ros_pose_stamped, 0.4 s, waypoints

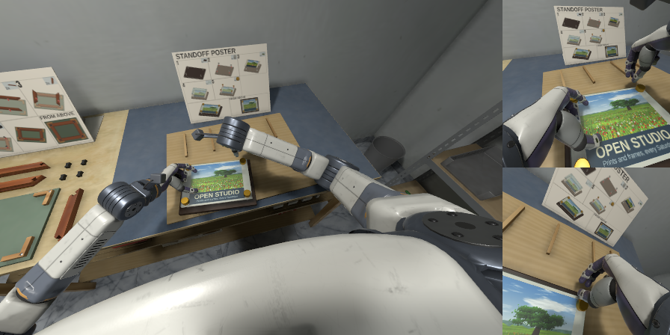R 527 -72 87, 0 0 -100, 95 -31 0, 9, tips 15 35 125, 24 59 126, 6 59 126, -10 40 66, -21 40 59. L 454 105 64, 1 -59 -81, -100 4 -3, 38, tips 20 -9 124, 21 -88 126, 5 -36 72, -9 -34 63, -20 -35 59. Base. Head -15 56. Camera 119 -18 584, 54 -14 -83, -26 -97 0
right_pose: {position: {x: 0.5269, y: -0.0715, z: 0.0873}, orientation: {x: 0.809, y: 0.587, z: 0.000, w: 0.000}}
right_gripper: {position: 0.0088}
right_thumb: {thumb_x: 0.0148, thumb_y: 0.0350, thumb_z: 0.1245}
right_index: {index_x: 0.0242, index_y: 0.0587, index_z: 0.1257}
right_middle: {middle_x: 0.0065, middle_y: 0.0588, middle_z: 0.1255}
right_ring: {ring_x: -0.0099, ring_y: 0.0405, ring_z: 0.0661}
right_little: {little_x: -0.0214, little_y: 0.0396, little_z: 0.0590}
left_pose: {position: {x: 0.4545, y: 0.1051, z: 0.0639}, orientation: {x: 0.656, y: -0.687, z: 0.227, w: 0.213}}
left_gripper: {position: 0.0380}
left_thumb: {thumb_x: 0.0196, thumb_y: -0.0087, thumb_z: 0.1242}
left_index: {index_x: 0.0212, index_y: -0.0877, index_z: 0.1257}
left_middle: {middle_x: 0.0053, middle_y: -0.0358, middle_z: 0.0720}
left_ring: {ring_x: -0.0090, ring_y: -0.0344, ring_z: 0.0630}
left_little: {little_x: -0.0203, little_y: -0.0351, little_z: 0.0587}
base: {forward: 0.0000, left: 0.0000, turn_left: 0.000}
head: {pan: -0.262, tilt: 0.979}

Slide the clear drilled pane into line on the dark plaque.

right_pose: {position: {x: 0.5180, y: -0.0749, z: 0.0865}, orientation: {x: 0.749, y: 0.663, z: 0.000, w: 0.000}}
right_gripper: {position: 0.0370}
right_thumb: {thumb_x: 0.0149, thumb_y: 0.0213, thumb_z: 0.1245}
right_index: {index_x: 0.0242, index_y: 0.0733, index_z: 0.1258}
right_middle: {middle_x: 0.0065, middle_y: 0.0725, middle_z: 0.1256}
right_ring: {ring_x: -0.0099, ring_y: 0.0405, ring_z: 0.0662}
right_little: {little_x: -0.0212, little_y: 0.0396, little_z: 0.0591}
left_pose: {position: {x: 0.4545, y: 0.1048, z: 0.0641}, orientation: {x: 0.656, y: -0.688, z: 0.228, w: 0.210}}
left_gripper: {position: 0.0381}
left_thumb: {thumb_x: 0.0124, thumb_y: -0.0096, thumb_z: 0.1242}
left_index: {index_x: 0.0216, index_y: -0.0878, index_z: 0.1257}
left_middle: {middle_x: 0.0054, middle_y: -0.0356, middle_z: 0.0724}
left_ring: {ring_x: -0.0091, ring_y: -0.0339, ring_z: 0.0638}
left_little: {little_x: -0.0197, little_y: -0.0352, little_z: 0.0586}
base: {forward: 0.0000, left: 0.0005, turn_left: 0.000}
